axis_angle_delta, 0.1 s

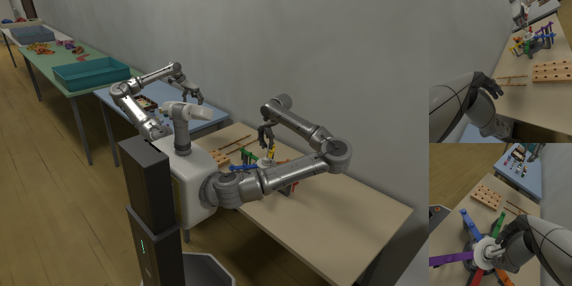R 488 -62 218, -6 -31 -95, 15 94 -32, 27, tips 15 29 134, 26 72 135, 7 72 135, -11 44 71. L 473 520 247, 0 0 -100, -64 77 0, 64, tips 12 -11 134, 25 -90 135, 7 -91 135, -11 -44 71. Base. Camera -451 -800 952, 54 66 -52, 77 -64 -1

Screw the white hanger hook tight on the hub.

right position: 0.2 0.2 0.0; rotation: 0.01 -0.02 -1.00 28.5; gripper: 2.6; thumb: 0.0 0.1 0.0; index: 0.0 0.0 0.0; middle: 0.0 0.0 0.0; ring: 0.0 0.0 0.0
left position: 0.0 0.0 0.0; rotation: 0.99 -0.08 0.12 0.1; thumb: 0.0 0.0 0.0; index: 0.1 0.0 0.0; middle: 0.0 0.0 0.0; ring: 0.1 0.0 -0.1
base: 0.0 0.0 0.0
